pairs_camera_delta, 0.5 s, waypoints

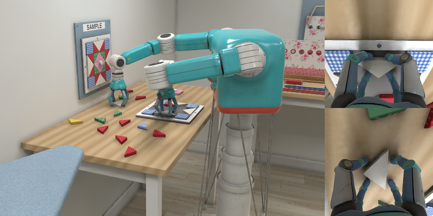R -225 -27 1776, 0 95 30, 68 22 -70, 67, tips 0 -40 123, 41 0 123, 0 40 123, -40 0 123. L 16 23 1600, -1 95 31, -91 12 -40, 44, tips 0 27 122, 27 0 122, 0 -31 122, -30 0 122. Base. Camera 535, 1 -95 -31

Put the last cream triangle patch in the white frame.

R: position x=+0 y=+0 z=+1 rotation rx=+0.2 ry=+0.0 rz=+0.2 grip=-24 thumb thumb_x=+0 thumb_y=+13 thumb_z=+0 index index_x=-13 index_y=+0 index_z=+0 middle middle_x=+0 middle_y=-13 middle_z=+0 ring ring_x=+13 ring_y=+0 ring_z=+0 | L: position x=+0 y=-1 z=+0 rotation rx=-1.1 ry=-0.2 rz=+0.5 grip=-1 thumb thumb_x=+0 thumb_y=+2 thumb_z=+0 index index_x=+2 index_y=+0 index_z=+0 middle middle_x=+0 middle_y=-1 middle_z=+1 ring ring_x=-1 ring_y=+0 ring_z=+1 | base forward=+0 left=+0 turn_left=+0.0
